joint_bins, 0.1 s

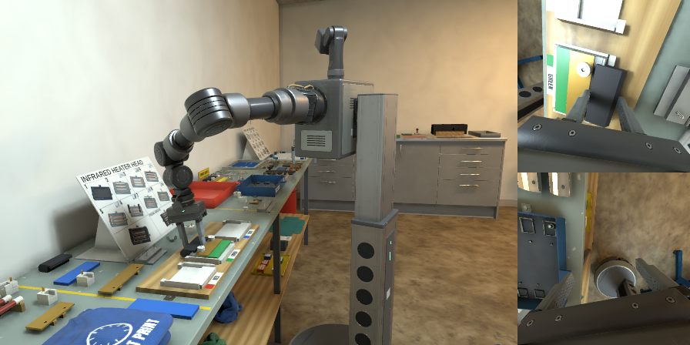R joints 113 65 -128 119 -71 1 9, 411 -443 148, 0 0 -100, -75 -66 0, 110. L joints 102 86 -132 106 -70 0 39, 272 569 49, -18 -7 -98, 92 35 -19, 48. Torso joints 829. Base. Camera -497 1322 461, 56 -81 -18, -83 -56 -2

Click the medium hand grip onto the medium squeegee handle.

128 128 128 128 128 128 128 255 127 127 128 127 129 128 128 90 128 128 128 128
